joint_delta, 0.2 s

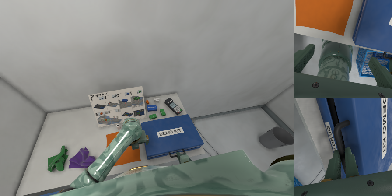R joints -21 13 -21 62 -90 -16 29, 219 -258 90, 67 -2 -75, 75 0 67, 10. L joints 9 0 -48 91 48 -121 90, 285 6 284, 0 0 -100, 0 -100 0, 110. Torso joints 706. Base. Head -12 52. Camera 84 -15 938, 61 -12 -78, -20 -98 0

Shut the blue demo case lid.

R517507474470445483590497 L500500501501501498500500 B500500500
